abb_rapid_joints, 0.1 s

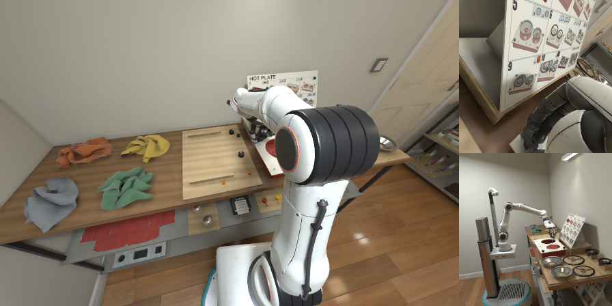R joints -6 12 102 -60 66 68, 646 -58 91, 0 -1 -100, 51 -86 1, 13, tips 15 48 175, 34 80 177, 8 84 177, -14 61 79, -31 59 72. Torso joints 432. Base. Head -5 45. Camera 23 150 621, 70 -6 -71, -9 -100 0
MoveAbsJ [-5.5,11.7,102.0,-59.8,66.5,67.6], vmax, fine, tool0;
g_MoveTo 13.0;
Set_thumb [14.6,47.6,175.4];
Set_index [34.2,80.1,176.9];
Set_middle [7.8,83.7,177.3];
Set_ring [-14.3,61.5,79.2];
Set_little [-31.2,59.4,72.1];
Set_torso [432.4];
Set_base [0.0,0.0,0.0];
Set_head [-5.0,45.1];

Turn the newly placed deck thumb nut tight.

MoveAbsJ [-5.4,11.8,101.7,-59.7,66.8,67.3], vmax, fine, tool0;
g_MoveTo 14.2;
Set_thumb [14.5,46.5,175.4];
Set_index [33.7,81.7,176.9];
Set_middle [7.1,84.7,177.3];
Set_ring [-15.0,60.9,78.2];
Set_little [-30.5,59.2,72.4];
Set_base [-0.1,-0.1,0.0];
Set_head [-5.0,44.9];
